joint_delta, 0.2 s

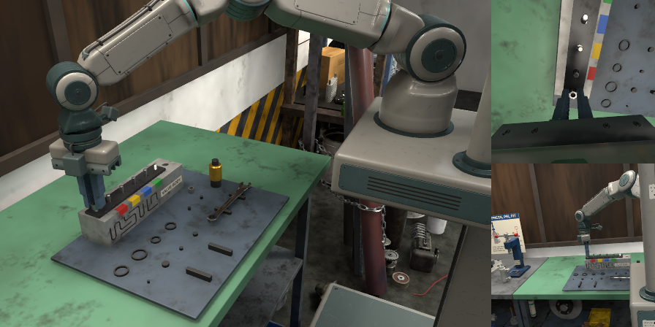R joints -28 67 33 58 -34 62 -44, 551 477 100, -1 0 -100, -97 -23 1, 12. Torso joints 592. Base. Camera -16 968 556, 40 -79 -47, -89 -45 0

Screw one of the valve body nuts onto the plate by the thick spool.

R474491442495555490766488 B500500500
